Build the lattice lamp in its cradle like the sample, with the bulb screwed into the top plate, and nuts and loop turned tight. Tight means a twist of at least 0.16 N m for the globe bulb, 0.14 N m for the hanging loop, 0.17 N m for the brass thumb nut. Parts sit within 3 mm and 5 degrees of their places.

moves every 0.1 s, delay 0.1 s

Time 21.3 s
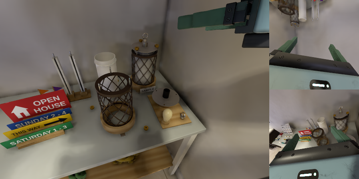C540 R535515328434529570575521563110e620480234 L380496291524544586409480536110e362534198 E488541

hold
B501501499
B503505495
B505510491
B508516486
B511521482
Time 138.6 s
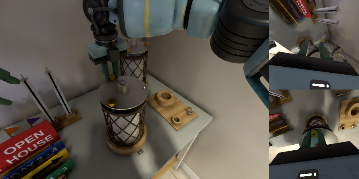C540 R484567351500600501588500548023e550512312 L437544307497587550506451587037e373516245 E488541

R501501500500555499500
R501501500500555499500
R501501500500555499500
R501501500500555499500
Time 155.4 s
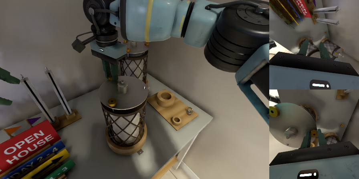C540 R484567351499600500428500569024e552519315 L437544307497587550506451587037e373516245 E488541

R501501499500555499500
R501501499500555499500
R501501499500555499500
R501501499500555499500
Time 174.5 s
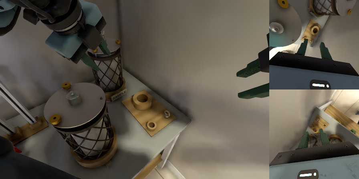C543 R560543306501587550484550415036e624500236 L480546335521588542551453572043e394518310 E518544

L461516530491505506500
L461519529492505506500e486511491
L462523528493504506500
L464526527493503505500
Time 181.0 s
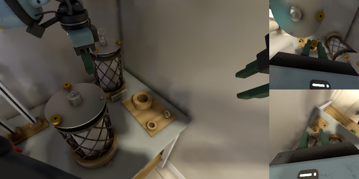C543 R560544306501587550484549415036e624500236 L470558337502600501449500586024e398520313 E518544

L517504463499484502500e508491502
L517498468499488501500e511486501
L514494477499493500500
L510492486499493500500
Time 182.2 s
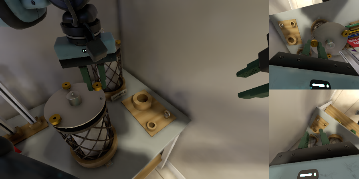C543 R560543306501587550484549415036e624500236 L479556319500600499407500463024e403508311 E518544

L500500500501459500500
L500500499500470500500e501492496
L500500500500483500500
L500500500500494500500
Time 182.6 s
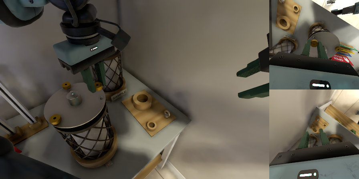C543 R560543306501587550484550415036e624500236 L479556319500600500440500420024e403505309 E518544

hold
hold
L500501500500498500500
L501504500500495500500
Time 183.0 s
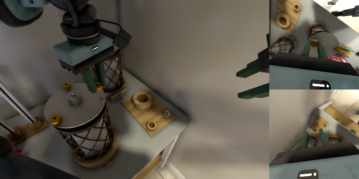C543 R560543306501587550484549415036e624500236 L479557319500600500443500418024e403505309 E518544

L501507500500491500500
L501509500500487500500
L500509500500485499500
L500508500500487499500
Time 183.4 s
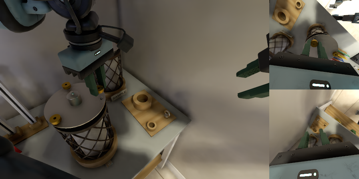C543 R560543306501587550484550415036e624500236 L479560319500600500456500410024e403505309 E518544

L500507500500492500500
L501506500500496500500
L500506500
L500507500
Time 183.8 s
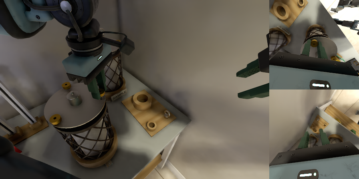C543 R560543306501587550484550415036e624500236 L480563319501600500467500406024e403506309 E518544

L500506500
L500505500500503500500
L500502500501523500500
L500501500501544500500e500506503
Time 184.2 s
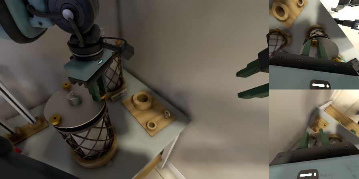C543 R560543306501587550484550415036e624500236 L480565319501600500461501408024e403507310 E518544

L500501500500553500500
L500501499500554500500
L500501499500555500500e499509504
L500501499500555500500
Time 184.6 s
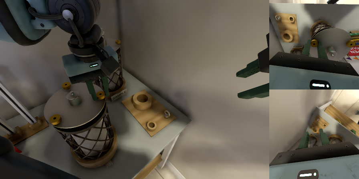C543 R560543306501587550484549415036e624500236 L480565320501600501407501463024e403510312 E518544

L499501499500555500500
L499501499500555500500e499508503
L499501499500555500500
L499500499500555500500
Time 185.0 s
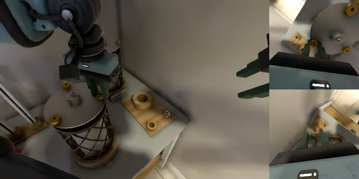C543 R560543306501587550484550415036e624500236 L480565320501600501410500544024e403514313 E518544

L498500499500555500500e499507502
L498500499500556500500
L498500499500555500500
L498501500500555500500
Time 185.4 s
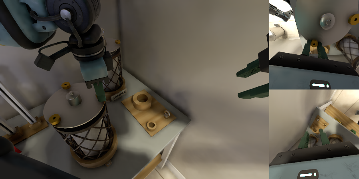C543 R560543306501587550484550415036e624500236 L480565319501600500482500598024e403519315 E518544

L498501500501555500500e500507502
L498500500501555501500
L498500500501555501500
L498500500500555500500e502506502
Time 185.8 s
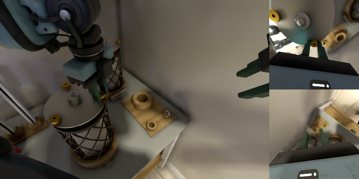C543 R560543306501587550484550415036e624500236 L480565319501600501552499585024e403521316 E518544

L498500501500555500500
L499500501501555500500
L499500500501555500500e501506502
L499500500501555500500
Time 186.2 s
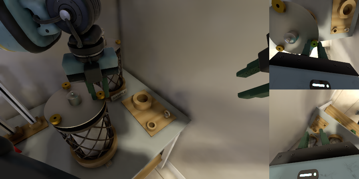C543 R560543306501587550484550415036e624500236 L480565319501600500598499518024e403525317 E518544

L499500500500554500500
L500500500500555500500e501506502
L500500500501555500500
L500500500501553500500
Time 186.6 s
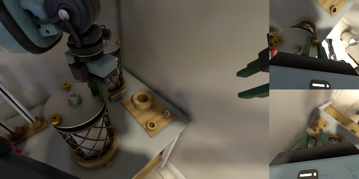C543 R560543306501587550484549415036e624500236 L479565319501600500580499440024e404527318 E518544

L500500500500543500500e502503501
L501500500500531500500
L501500500500517500500
hold
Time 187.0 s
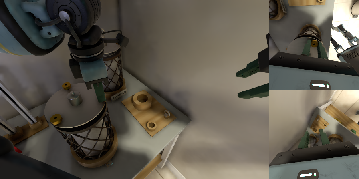C543 R560544306501587550484550415036e624500236 L479566320501600500533500406024e405530319 E518544

hold
L501500500500477500510
L501500500500454500500
L500500500500445500500e498493498
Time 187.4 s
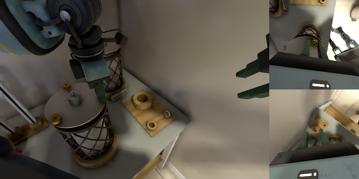C543 R560544306501587550484549415036e624500236 L480566320501600500553500415033e405530319 E518544

L499500500500445500500
L499499500500445500500e497491497
L500499500500445500500
L500501499499445500500
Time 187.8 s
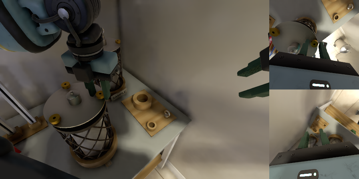C543 R560543306501586550484550415036e624500236 L479565319501600501599499483034e404526318 E518544

L500501500499446499500e498494498
L500500500500446500500
L500500500500445500500e499492497
L500500500500445500500
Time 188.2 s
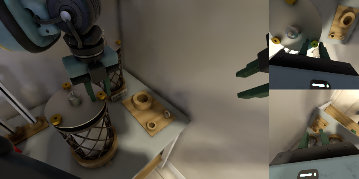C543 R560544306501587550484550415036e624500236 L480566319501600500579499561034e403524317 E518544

L500499500500446500500e499492497
L500499500500446500500
L500500500499445500500e499492497
L500500500499445500500
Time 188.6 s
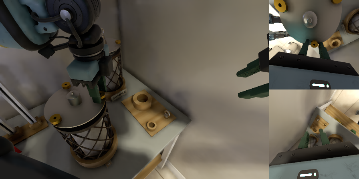C543 R560543306501587550484550415036e624500236 L479565319501600501508499600034e403520316 E518544

L500500500500445500500
L500501500500445500500e499491496
L500500500500446500500
L500499500500446500500
